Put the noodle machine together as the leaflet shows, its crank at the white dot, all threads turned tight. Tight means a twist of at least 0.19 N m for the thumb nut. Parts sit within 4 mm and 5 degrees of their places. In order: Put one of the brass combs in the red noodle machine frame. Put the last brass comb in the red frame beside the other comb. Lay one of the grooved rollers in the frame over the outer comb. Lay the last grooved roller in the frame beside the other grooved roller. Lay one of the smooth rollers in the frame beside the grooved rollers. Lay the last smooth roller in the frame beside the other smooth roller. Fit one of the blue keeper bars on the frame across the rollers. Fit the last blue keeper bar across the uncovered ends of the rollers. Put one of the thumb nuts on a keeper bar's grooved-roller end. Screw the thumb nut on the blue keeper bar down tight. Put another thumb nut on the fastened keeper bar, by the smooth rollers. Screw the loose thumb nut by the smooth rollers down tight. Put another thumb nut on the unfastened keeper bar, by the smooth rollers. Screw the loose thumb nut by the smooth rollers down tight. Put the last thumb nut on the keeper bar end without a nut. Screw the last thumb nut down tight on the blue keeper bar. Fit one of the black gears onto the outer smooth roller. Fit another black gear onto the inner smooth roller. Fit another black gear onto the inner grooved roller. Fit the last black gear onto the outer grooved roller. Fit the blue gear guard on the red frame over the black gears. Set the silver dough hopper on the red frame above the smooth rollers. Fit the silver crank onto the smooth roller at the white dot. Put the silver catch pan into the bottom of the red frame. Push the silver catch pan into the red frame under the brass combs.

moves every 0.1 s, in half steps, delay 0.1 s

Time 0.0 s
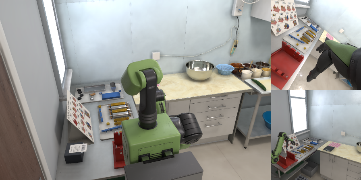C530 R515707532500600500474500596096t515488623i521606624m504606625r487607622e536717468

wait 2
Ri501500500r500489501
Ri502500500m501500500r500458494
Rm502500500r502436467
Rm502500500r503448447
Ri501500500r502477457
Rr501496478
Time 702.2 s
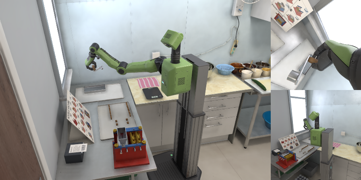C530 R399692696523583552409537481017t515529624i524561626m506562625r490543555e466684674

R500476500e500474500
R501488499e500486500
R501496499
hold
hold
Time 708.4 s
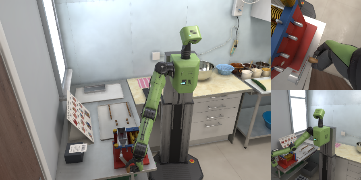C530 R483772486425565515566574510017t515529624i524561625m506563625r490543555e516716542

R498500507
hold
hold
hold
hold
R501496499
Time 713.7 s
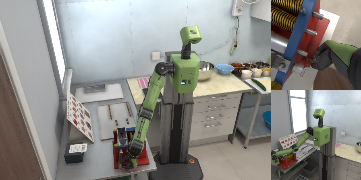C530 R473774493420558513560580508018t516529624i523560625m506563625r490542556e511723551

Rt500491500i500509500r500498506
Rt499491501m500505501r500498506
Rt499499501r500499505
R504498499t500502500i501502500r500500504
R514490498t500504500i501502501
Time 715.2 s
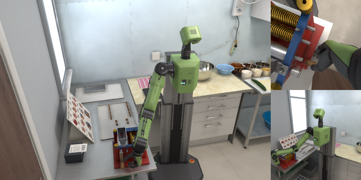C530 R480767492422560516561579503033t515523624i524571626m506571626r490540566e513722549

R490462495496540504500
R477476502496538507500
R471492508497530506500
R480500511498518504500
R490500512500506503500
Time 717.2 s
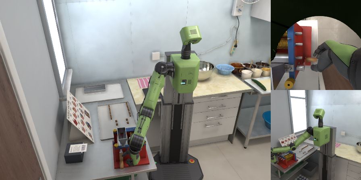C530 R479758490429559538556580480033t515523624i524571626m506571626r490540566e512715543

hold
R506484489500500497500
R511464479499500496500
R507442472494500497500
R497434473
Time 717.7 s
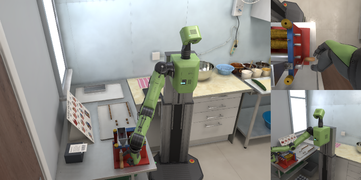C530 R481751486430561537558579479033t515523624i524571626m506571626r490540566e512711539

R482446487
R474468502501502501500
R481486506501504501500
R493496504
hold
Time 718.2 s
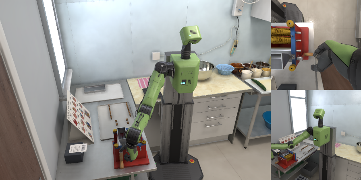C530 R476743485431562537558578477033t515523624i524571626m506571626r490540566e510706537

hold
Rt500498501i500503500m500501500
Rt500485502i500518499m500511500r500500506
Rt500464497i499537494m500528498r499509529
R500500500t500450486i497545487m499545491r497547548
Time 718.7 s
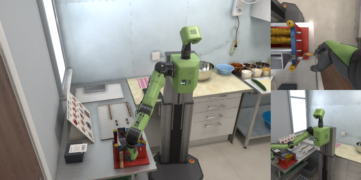C530 R476743485431562537558579477063t515508626i524589625m506582626r489540575e510706537

Rt500457481i497538484m498547483r498575537
Rt499475485i498524487r499575511
Rt500491492i499512492m499516490r500545493
Rt501497496
Rt501498498r500510494
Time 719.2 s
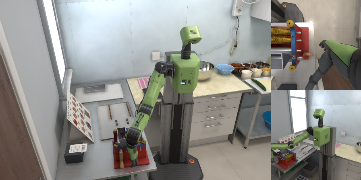C530 R476743485431562537558579477096t515465607i521629608m504630609r488624608e510706537

R509498497494504503500t500504504i500494505m500495505r500500502
R519496494484510507500i500494505m500495505
R537490493471516510500m500494505r500497504
R555484495459524511500t500503502i500499500m500499500r500498502
R571478502450530508500i500498501m500498500
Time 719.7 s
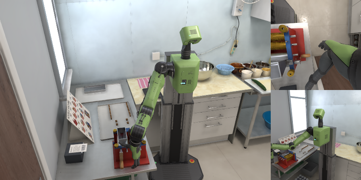C530 R484741483431564533548575455096t515469611i521624612m504624614r488625610e512714542

R579472511443534504500t500500501i500499501m500499501
R584466523439534497500t500500499i500500501m500499501
R588462536440534488500t500503502i500498501m500498501
R589458545440532480500t500500499i501500500m499500500
R589456554439530472500t500503502i500498501m500499500
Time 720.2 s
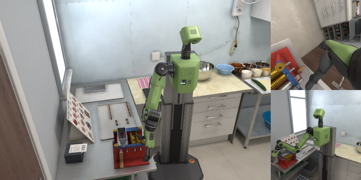C530 R507732489443581512530534411096t515471613i521622613m504623614r488624611e517730557

R584454558442528467500t500505503i500497502m500499501
R579454558446524463500t500505503m500498501
R565460552456518465500
R547470538467512471500t500496497i500503498m500501499
R529482522482508481500t500495497m500502499
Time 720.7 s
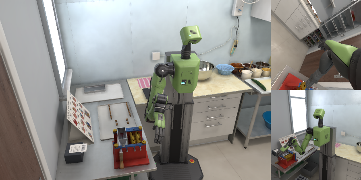C530 R527722502470593480513483402096t515475615i521620615m504622615r488624611e522740573

hold
R503498500499500499500
hold
hold
hold
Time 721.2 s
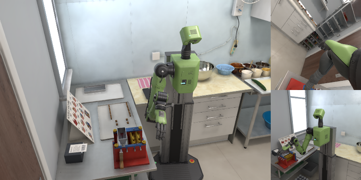C530 R529721503473594477511480403096t515471612i521623613m504623614r488624611e523741574

B500500497
B500500492
B500500486
B500500482
B500500478
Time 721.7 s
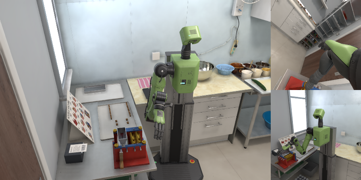C530 R524721505472594478508480402096t515471612i521623613m504623614r488624611e521741576

B500500474
B500500470
B500500467
R499500501 B500500463
B500500459
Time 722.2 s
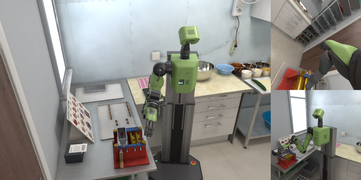C530 R511721513470594482496480402096t515471612i521623613m504623614r488624611e516741583

B500500454
B500500451
B500500447
B500500444
B500500440
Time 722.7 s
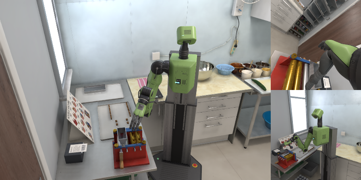C530 R492721528467594488478480405096t515471612i521623613m504623614r488624611e510741597

B500500437
B500500435
B500500432
B500500429
R500500503 B500500427
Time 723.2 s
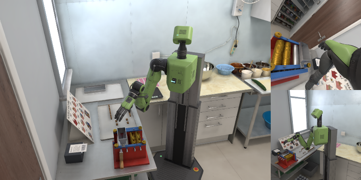C530 R471721554465594497455480413096t515471612i521623613m504623614r488624611e506741615

R500500503500502500500 B500500424
B500500422
R500500500500500500500 B500500421
B500500419
B500500417
